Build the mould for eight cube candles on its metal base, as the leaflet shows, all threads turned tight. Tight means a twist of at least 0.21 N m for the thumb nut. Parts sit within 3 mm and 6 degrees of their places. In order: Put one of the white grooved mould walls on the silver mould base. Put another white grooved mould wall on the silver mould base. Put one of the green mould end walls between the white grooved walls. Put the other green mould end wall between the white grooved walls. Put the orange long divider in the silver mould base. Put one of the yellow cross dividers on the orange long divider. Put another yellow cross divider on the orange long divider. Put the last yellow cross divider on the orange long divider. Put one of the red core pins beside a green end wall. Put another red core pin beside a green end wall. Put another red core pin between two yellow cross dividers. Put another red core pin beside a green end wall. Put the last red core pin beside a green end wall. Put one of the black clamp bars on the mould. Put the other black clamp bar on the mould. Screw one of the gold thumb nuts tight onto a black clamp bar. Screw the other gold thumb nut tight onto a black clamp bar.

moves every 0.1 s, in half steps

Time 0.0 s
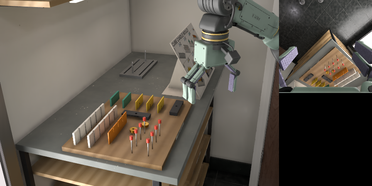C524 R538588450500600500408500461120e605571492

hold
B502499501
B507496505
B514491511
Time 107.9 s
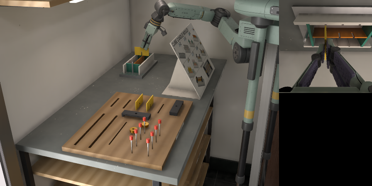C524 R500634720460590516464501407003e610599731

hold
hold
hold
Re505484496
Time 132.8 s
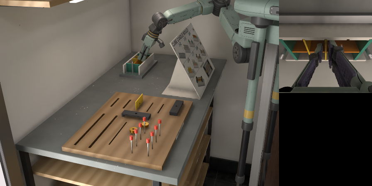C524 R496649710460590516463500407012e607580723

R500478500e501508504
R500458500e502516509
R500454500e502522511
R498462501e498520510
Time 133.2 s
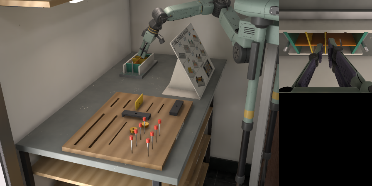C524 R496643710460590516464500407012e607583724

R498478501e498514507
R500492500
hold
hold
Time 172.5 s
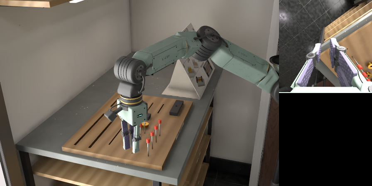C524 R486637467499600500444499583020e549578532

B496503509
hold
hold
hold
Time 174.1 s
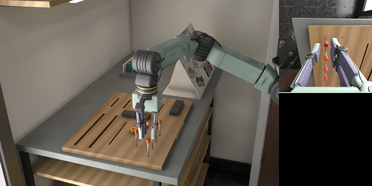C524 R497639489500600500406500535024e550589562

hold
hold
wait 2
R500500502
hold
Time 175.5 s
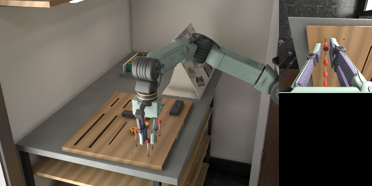C524 R497644489500600501406500534019e549591562

hold
R500500500500502500481
hold
R500500500500500500500
hold
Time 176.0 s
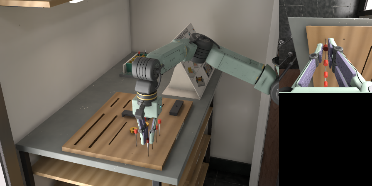C524 R497644489500600501406500535011e549591562

hold
hold
hold
hold
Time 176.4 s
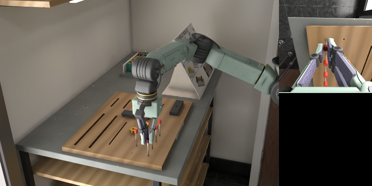C524 R497644489500600500406500535009e549591563

R500482500500502500500
R500462502500506500500
R499438510500516500500
R495424524500528500500
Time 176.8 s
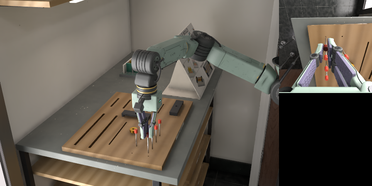C524 R497639490500600500408500538009e550588562

R489420553500540500500
R483430583500546500500e524478531
R479452602500546500500e518500545
R476476612502546500500
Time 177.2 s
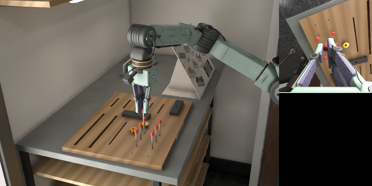C524 R493622506500600500426500567009e555583568

R475492614502542498500
R475496618500540500500
R477502618500540500500
R476506620502542500500
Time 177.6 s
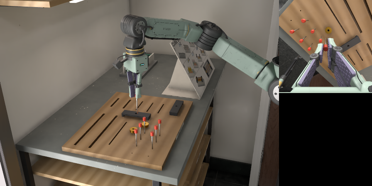C524 R488620532501600500451500587009e561583579

R478512610502538500500
R479516598502534500500
R485522569500520500500
R491524539
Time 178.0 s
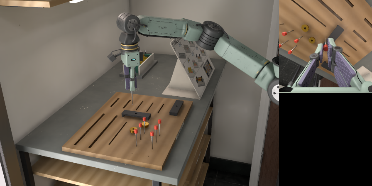C524 R483624552501600500473500596009e564585585

R496516514
hold
R500500500
hold
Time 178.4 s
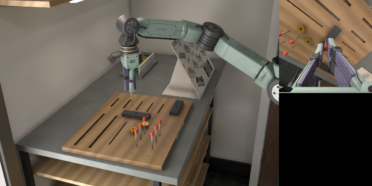C524 R482626554501600500473500596009e564586586

B500499499
B503497493
B509492483
B515486470
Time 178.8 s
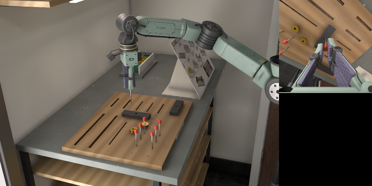C524 R481626563500600501476499597009e564586590

B520479458
B524474448
B527470440
B530467433
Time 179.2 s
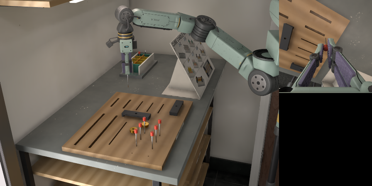C524 R477626608501600500492500600009e563586619

B532466430
B534464426
B534463426
B533464428
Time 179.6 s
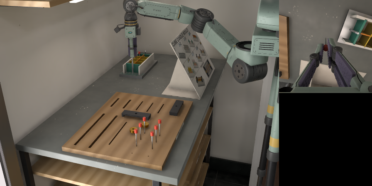C524 R483626661501600500512500599009e570586659

B530467433
B527470439
R501498497 B524474448
B519480459
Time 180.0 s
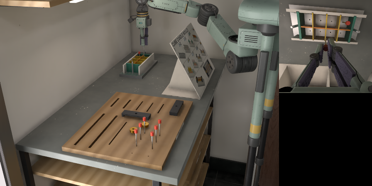C524 R499626714501600499532501595009e583586691

B514486470
B508492483
hold
hold
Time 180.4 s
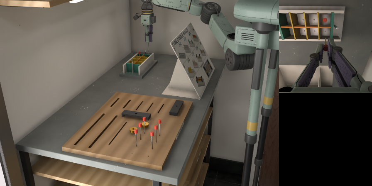C524 R504626725500600499536500593009e589586701

R499500498502500499500
R500500500
hold
hold
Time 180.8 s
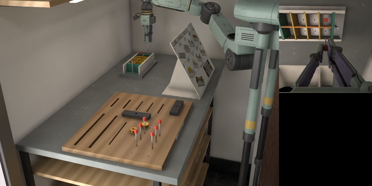C524 R504626724501600500536500593009e588586701

hold
R490512503
R482526508
R485544506500502500500
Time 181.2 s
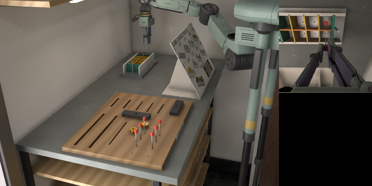C524 R502630725501600500536500593009e586588701

R493552504
R499544503
R500530500
R500516500
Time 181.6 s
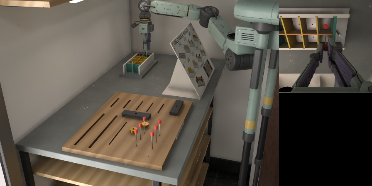C524 R501638726501600500536500593009e587592703

R500504500
hold
hold
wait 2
Re500478491
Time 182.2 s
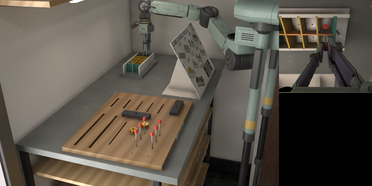C524 R501638726501600500536500593009e587592703

Re504458482
Re499452478
Re497450474
Re494454473
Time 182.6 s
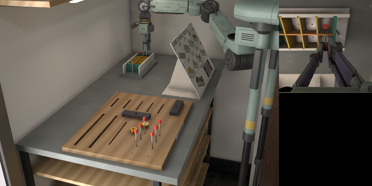C524 R501638726501600500536500593009e587582698

Re493462476
hold
hold
hold
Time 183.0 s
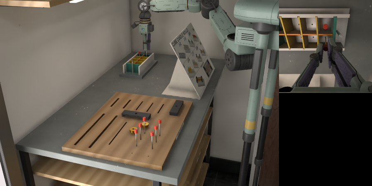C524 R501638726501600500536500593009e586577695

R500502500
R502504499500498500500
R502506499498498501500e505512509
R502508499e507516512
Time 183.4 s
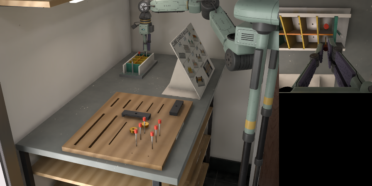C524 R502639725500600499535501593009e587578696

R501510502e504516511
R500510500e503516510
R500512500e503518510
R500510500e503516510
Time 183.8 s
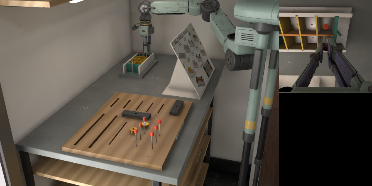C524 R502642726500600499536501593009e588582699

R500510500e503516510
R499510498e502514508
R500510500e502516508
R500510500e503518510
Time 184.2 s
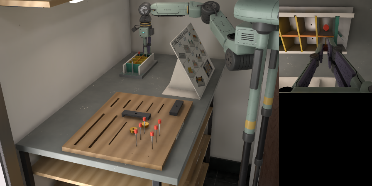C524 R502643725500600499536500593009e588585700

R500510500e502516508
hold
R500500500
hold
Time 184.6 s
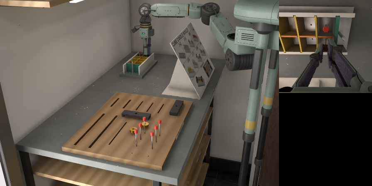C524 R502644725500600499536500593009e588587701

hold
hold
hold
hold
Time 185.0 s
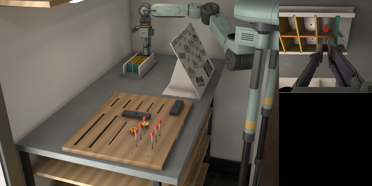C524 R502644725500600499536501593009e588587701

hold
R500500500500500500511
hold
hold
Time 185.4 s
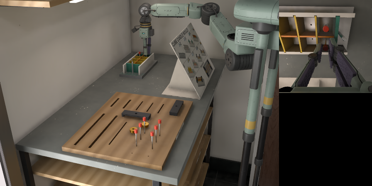C524 R502644725500600499536501593015e588587701

hold
hold
hold
hold
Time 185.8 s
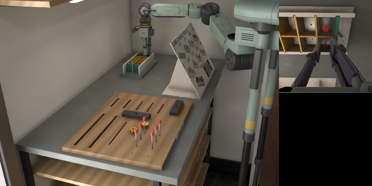C524 R502644725500600499536501593020e588587701

R500482500e498502501
R500466500e497506502
R500464500e496502500
R500472500
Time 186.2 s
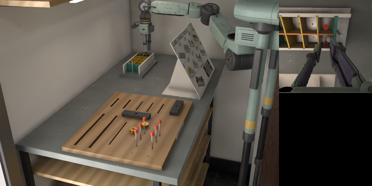C524 R502638725500600499536501593020e588588702

R500484500
hold
hold
hold
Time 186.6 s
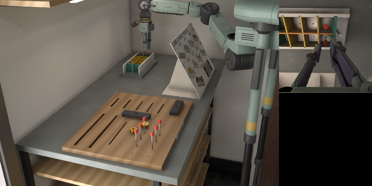C524 R502637725500600499536501593020e588587701

hold
B499502503
B497506510
B494512520
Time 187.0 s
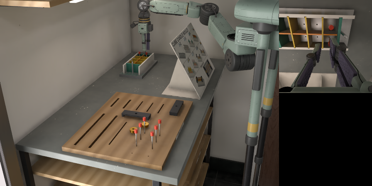C524 R499637721500600499534501594020e586587699

B490519531
B486525540
B483529548
B482533554
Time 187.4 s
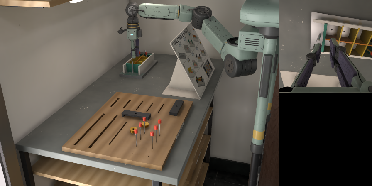C524 R482637686500600499521501598020e573587679

B480535559
B479537563
B477539566
B477540567
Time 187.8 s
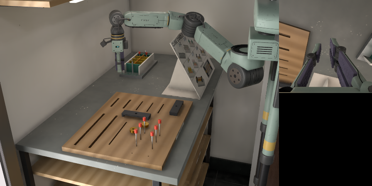C524 R465637632501600499502501600020e556587643

B477539566
B479537562
B480535559
B482532553
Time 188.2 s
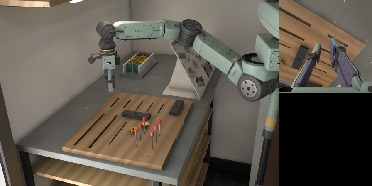C524 R459637577501600500483500599020e546587604

B484528546
B487523538
B491517528
B495511519
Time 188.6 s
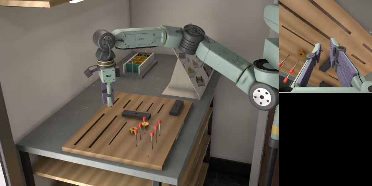C524 R461637548501600500474500596020e544587579

B498505508
hold
hold
hold
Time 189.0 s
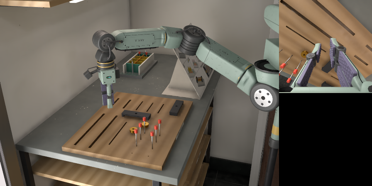C524 R461637544501600500472501596020e544587576

hold
R513500478500486500504
R530500456500470500500
R545500431500454500500e504514515
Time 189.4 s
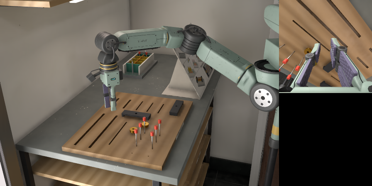C524 R464637539501600500462500593024e545586577

R558500413500442500500e498520512
R561502403500438500500
R564500399500434500500
R563500401498436500500
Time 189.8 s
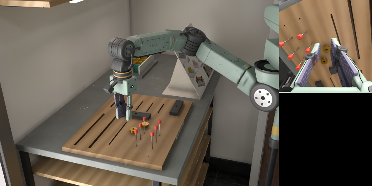C524 R477637520500600501425499566024e545589578

R558502411498442500500
R541508437500456498500
R523512465500470498500
R508508483498486498500
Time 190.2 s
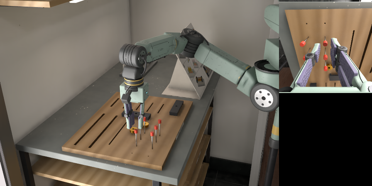C524 R487638505500600501407499537024e542589576

R503502494498496500500
R500500500
hold
hold
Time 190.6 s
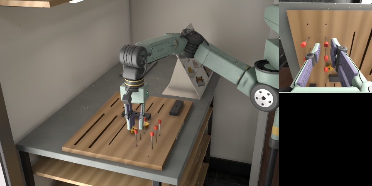C524 R487639505500600500406500535024e542590576

hold
R500512500500500498495
R500522500
R498524502
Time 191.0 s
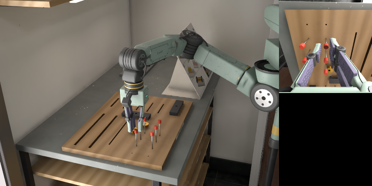C524 R487642505501600500406501535019e541591576

R498518502
R500510500
R500504500
hold
R500500500500500500481
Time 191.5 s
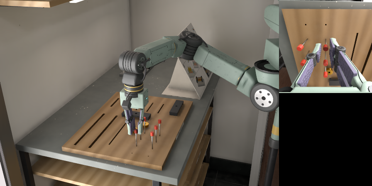C524 R487644505501600500406501535019e541592576

hold
hold
hold
hold
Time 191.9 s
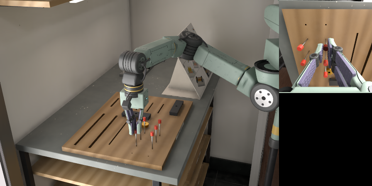C524 R487644505501600500406501535010e541592576

hold
hold
hold
R500484500500502500500
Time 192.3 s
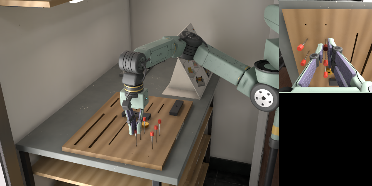C524 R487644505501600500406501535009e541592576

R496466503500508500500
R483454520500526500500
R467454538500544500500
R445462561500554500500
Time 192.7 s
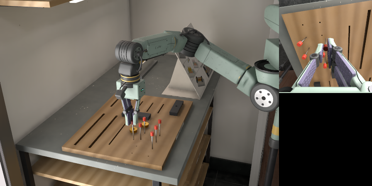C524 R484636508501600500412501547009e543588575

R431472580500560500500
R424476587500562500500
R426478585502560502500
R429478579504558503500
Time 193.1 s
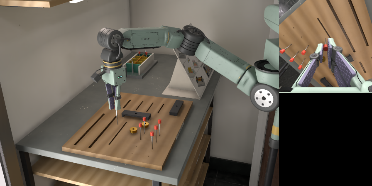C524 R469630524502600499441502581009e542586573

R434480574502554502500
R450486556502540502500
R469492536502524502500
R484496516502512502500
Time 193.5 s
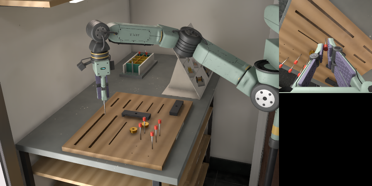C524 R456626539501600499474501597009e539586568

hold
hold
hold
B500499499
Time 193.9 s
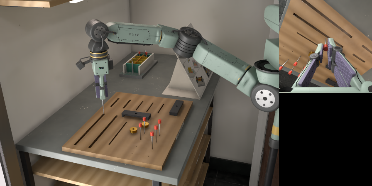C524 R455626540500600500476500597009e539586568

B502496495
B504491486
B507485475
B510478466
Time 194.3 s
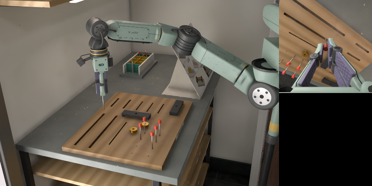C524 R454626551500600500480500598009e539586576

B513472457
B515467449
B516463443
B517461439
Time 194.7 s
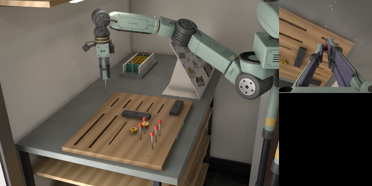C524 R454626596500600500494500600009e541586609

B517459436
B517459436
B518458435
B517459437
